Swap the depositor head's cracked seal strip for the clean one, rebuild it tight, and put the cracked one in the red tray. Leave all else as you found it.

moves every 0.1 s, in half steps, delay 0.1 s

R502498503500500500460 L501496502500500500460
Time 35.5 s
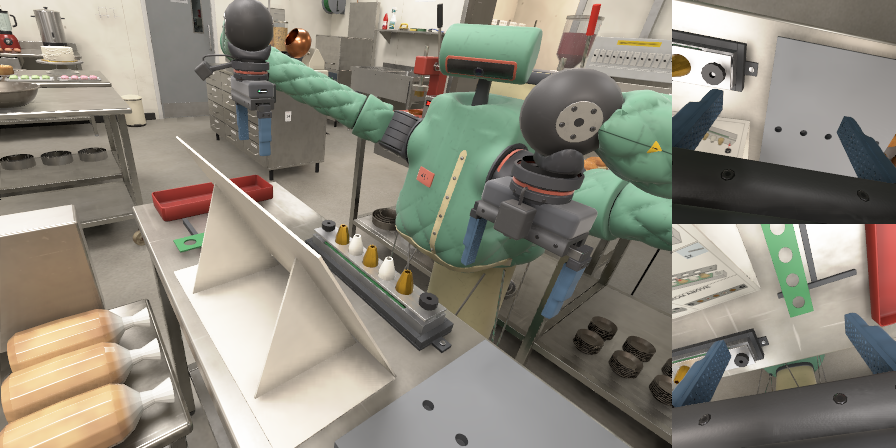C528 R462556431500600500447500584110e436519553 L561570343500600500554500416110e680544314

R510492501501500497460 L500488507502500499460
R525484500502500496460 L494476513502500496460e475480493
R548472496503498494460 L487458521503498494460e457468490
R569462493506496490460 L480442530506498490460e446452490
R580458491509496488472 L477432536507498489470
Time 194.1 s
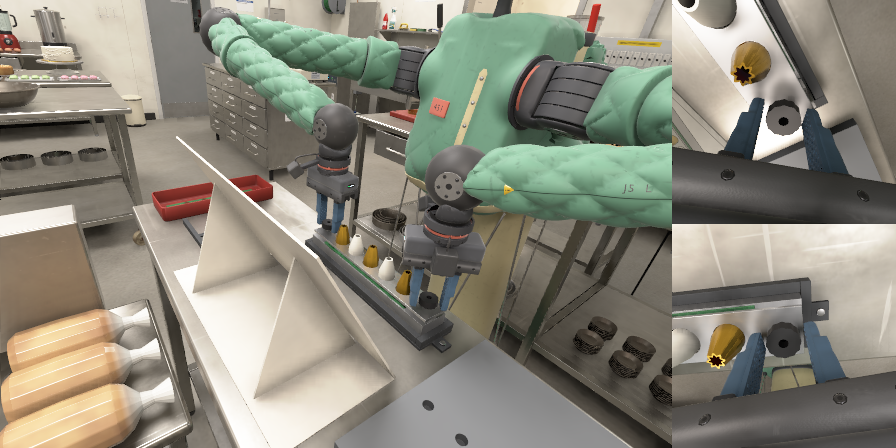C528 R503595421500600500426500567038e428505516 L545596362500600499600500495038e652511303

R499498503500436500500 L501498502500436500500
R499496503500466500500e501498497 L501498502498466501500
L502496503498488501500e495496499
hold
hold
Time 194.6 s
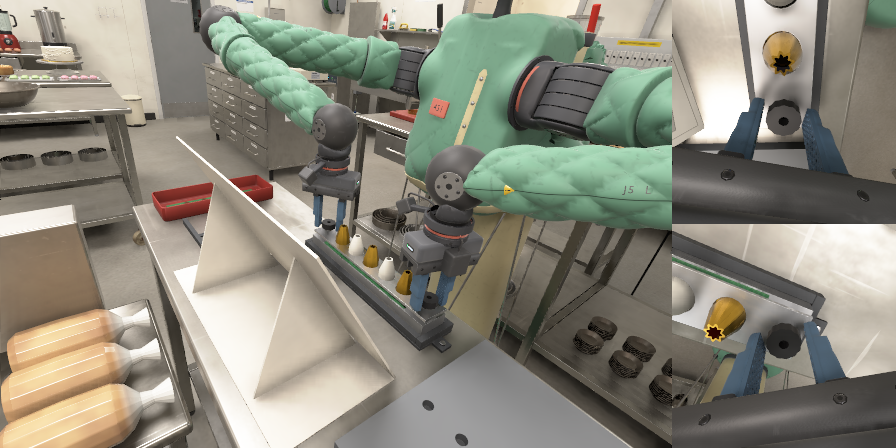C528 R503595421500600500406500533038e428504516 L545596362500600499594500535038e652512303

R502498503500524500485 L501498502500524500486
R501498502500550500500 L501498502500552500500
R501498502498578501500 L499498503500580500500e490494499
R499498503498600501500 L500498504499600498500
R500498504500608500500e499508498 L500498504499608498500
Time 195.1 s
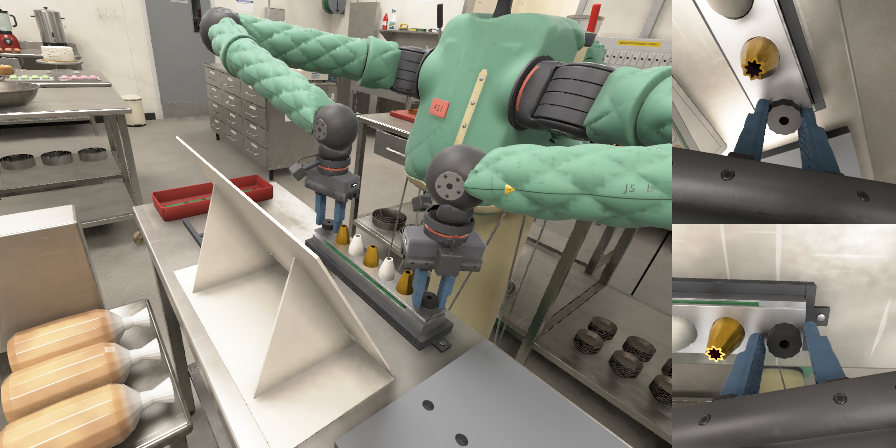C528 R503595421500600499429500571038e428504516 L545596362500600499600500491028e652512303

R501498502500610500500 L502498503502612499495
R501498502500610500500e500510496 L502498503502610499500e495494499
R501498502499610498500 L501498502499610498500
R501498502500610500500e497512499 L501498502499610498500
R501498502500612500500 L501498502499612498500
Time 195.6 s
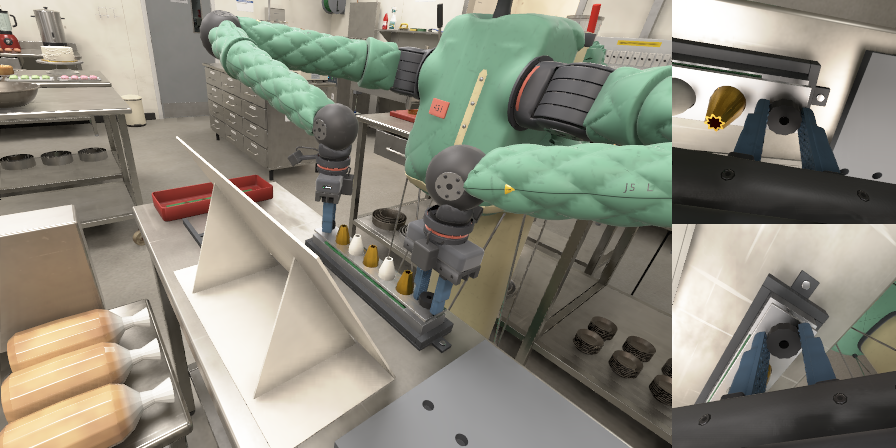C528 R503595421500600500525500597029e428506516 L545596362500600500542500409028e652511303

R501498502500612500500e499510498 L501498502499612498500e485494497
R501498502500612500500 L501498502499612498500
R501498502498610501500e499510498 L501498502499610498500e489492497
R501498502498608501500 L501498502500608500500
R501498502500608500500e501512497 L501498502500608500500e492494498
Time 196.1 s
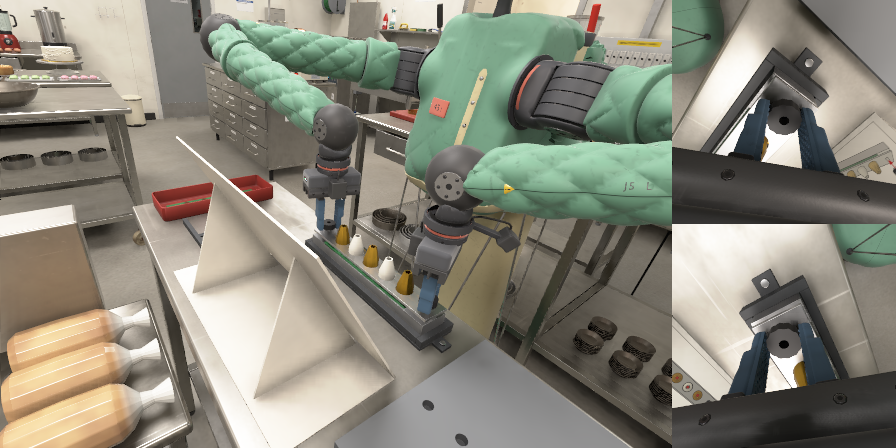C528 R503595421500600500597500526029e428508516 L545596362500600500442500419028e652510303

R501498502498610501500 L501498502499610498500
R501498502498614501500e499512498 L501498502499614498500
R501498502500610500500 L501498502500610500500
R501498502500610500500e500512500 L501498502500610500500e492494498
R501498502498610501500 L501498502500610500500
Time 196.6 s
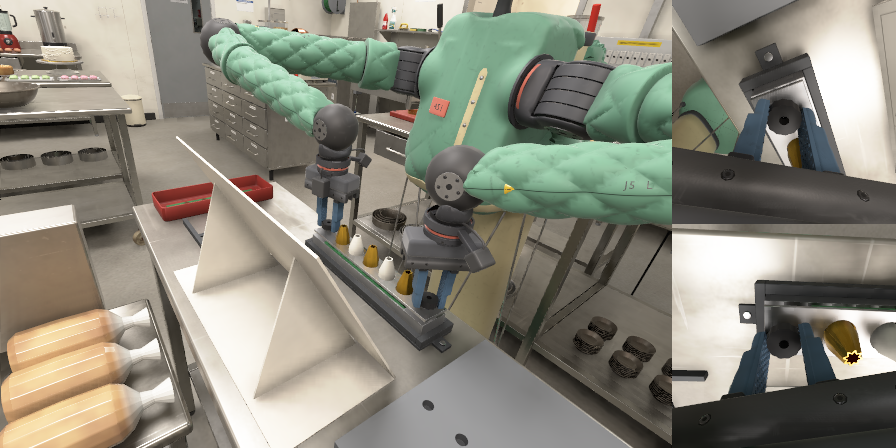C528 R503595421500600500571500429029e427511517 L545596362500600500400500509028e652509303

R501498502498612501500e498516501 L501498502500612500500
R501498502499608498500 L501498502500608500500e488496500
R501498502499586498500 L501498502500586500500
R501498502498560501510 L501498502500560500510
R501498502498510501509e501500497 L501498502500510500500
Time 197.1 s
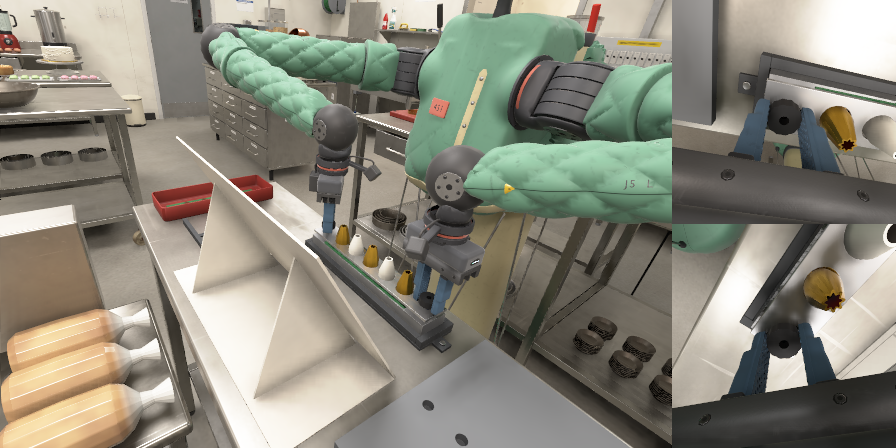C528 R503595421500600500486500401029e427513517 L545596362500600500447500585028e651508303

R501498502500464500500 L501498502500462500500
R501498502500424500500 L501496502498424501500
R502498503500398500500e501496495 L499496503498400501500
R500498504500390500500 L500496504500390500500
R500496504500390500500e501494497 L500496504500390500500
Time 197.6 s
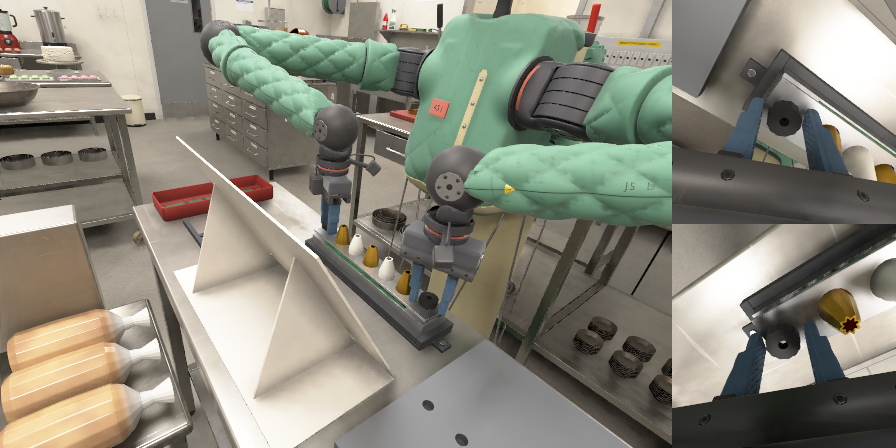C528 R503595421499600500541500409038e427512517 L545596361500600499410500544038e652510303

R502498503500390500500 L502498503500390500500
R501498502500390500500e501494495 L501496502500390500500e490500499
R501498502500390500500 L501498502500390500500
R501496502500390500500 L499498503498390501500
R502498503500390500500e501496497 L500498504500388500500e494502497
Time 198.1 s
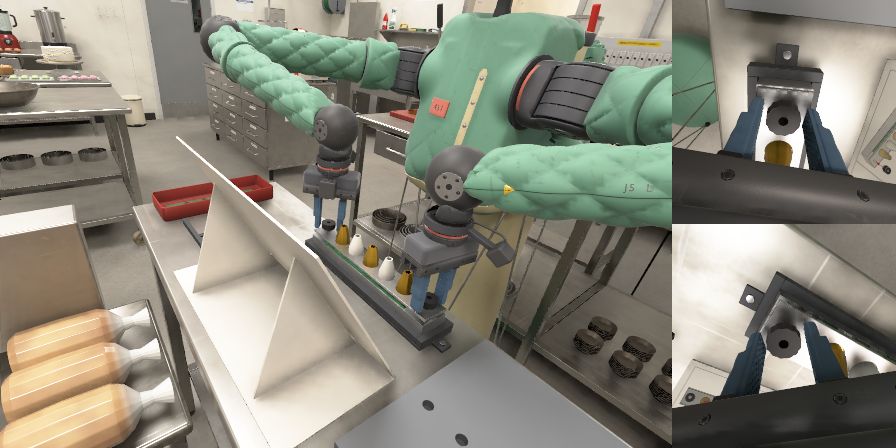C528 R503596421499600500599501490038e428509516 L545596361500600500417500444038e652511303

R499496503500390500500 L499496503500390500500
R499496503500388500500e501496497 L501496502498390501500
R501498502500390500500 L502498503498390501500
R501498502500388500500e501496495 L502496503501388502500e497500499
R502498503500390500500 L501498502501390502500
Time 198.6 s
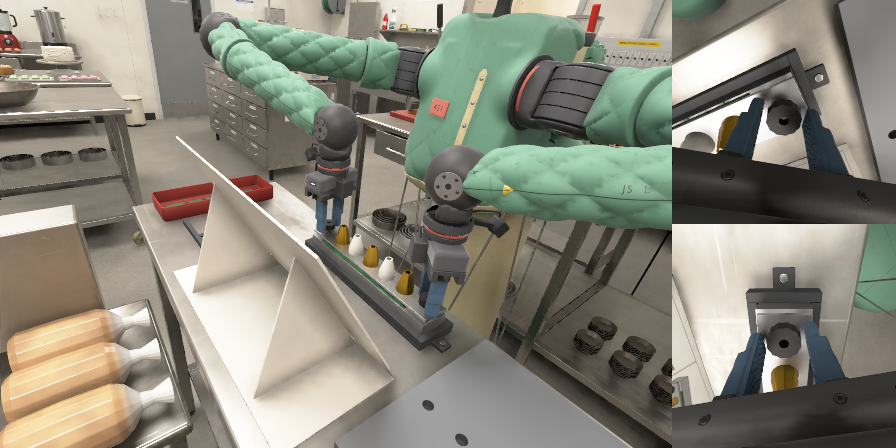C528 R503595421500600500559500581038e428507516 L545596362500600499507499400038e652512303

R502498503500390500500 L499496503500390500500
R499498503500390500500e501496495 L500496504500390500500e490502499
R499496503500390500500 L501498502500390500500
R501496502500390500500 L501496502500388500500
R501498502500388500500e501498495 L502498503500388500500e495502499
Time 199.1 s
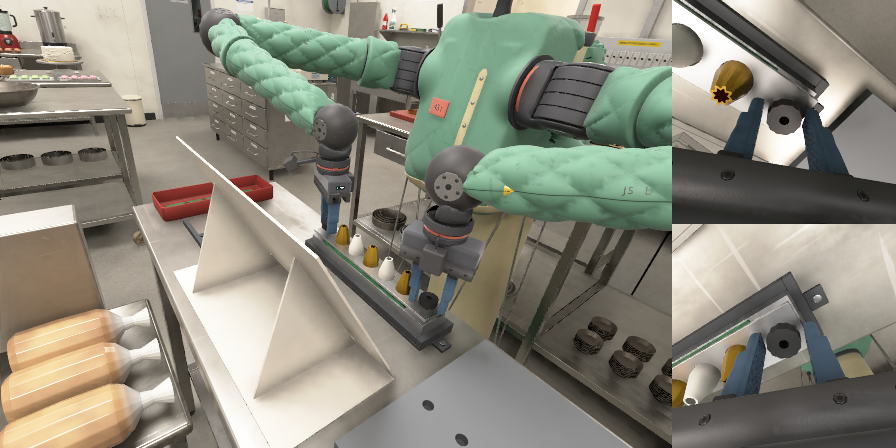C528 R503595421500600500459500591038e428505516 L545596361500600500590500456038e652513303

R501498502500394500500 L502498503498394501500
R500498504500412500500 L499496503498414501500
R500498504500440500486 L499496503500442500485
R501498502500490500500e500500493 L501498502500490500500e493496500
R501498502500536500500 L502498503500536500500e495496499
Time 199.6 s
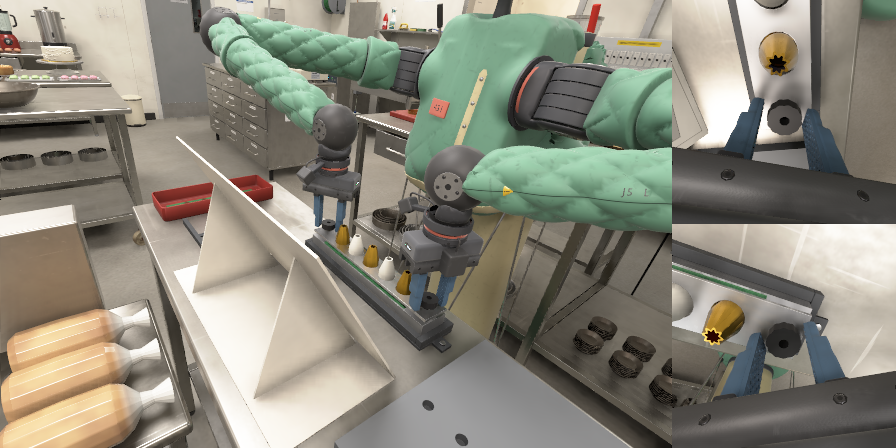C528 R503596421500600500407500538038e428504516 L545596362500600500596500530038e652514303

R501496502500576500500 L502496503500576500500
R501498502500600500500 L500496504500600500500e490500499
R501498502498610501500 L500496504500610500500
R501498502498612501495e500508496 L502496503500610500500e488492500
R501498502500612500500 L502496503500612500500
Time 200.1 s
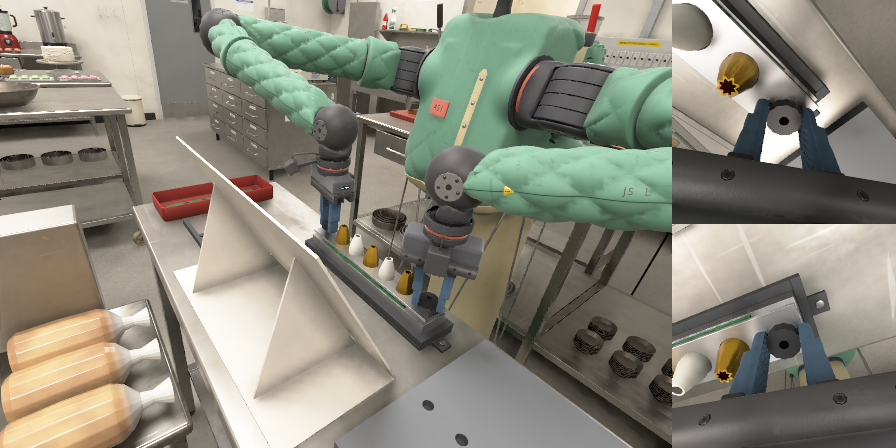C528 R503596421500600500465500593029e428505516 L545596362500600499587500451029e652513303

R501498502500608500500 L502496503500610500500
R501498502499610498500e500512500 L502496503500610500500e490496499
R501498502499612498500 L502496503499612498500
R501498502500610500500 L502496503499610498500
R501498502500612500500e499512498 L501496502499612498500e487494498
